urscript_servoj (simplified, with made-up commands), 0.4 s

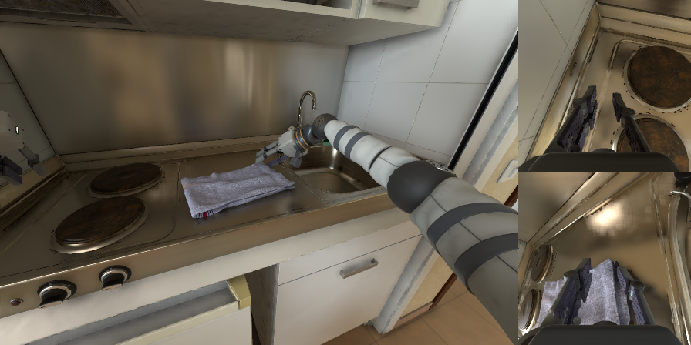R joints 107 34 108 39 -71 -59 8, 694 -252 938, 60 51 -61, 4 -79 -62, 45. L joints 134 33 74 54 -92 -73 35, 649 337 1015, 55 16 -82, 27 -96 -1, 26. Torso joints 403. Camera 133 -30 1196, 84 -29 -45, -33 -94 0
right: servoj([1.8664, 0.5927, 1.8780, 0.6849, -1.2337, -1.0244, 0.1469])
right: rq_move(160)
left: servoj([2.3370, 0.5845, 1.2896, 0.9348, -1.6089, -1.2752, 0.6171])
left: rq_move(199)
set_torso([0.403])

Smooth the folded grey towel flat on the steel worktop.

right: servoj([1.8684, 0.5777, 1.8784, 0.6592, -1.2315, -1.0256, 0.1348])
right: rq_move(161)
left: servoj([2.3445, 0.5982, 1.2953, 1.0044, -1.6240, -1.2707, 0.6555])
